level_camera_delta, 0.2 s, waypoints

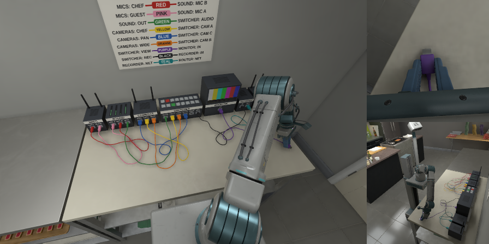R 560 721 496, 30 90 -31, -72 0 -70, 20. Base. Camera 737, 0 74 67, 100 0 0

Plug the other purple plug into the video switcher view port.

R500460500500500500480 B500500501
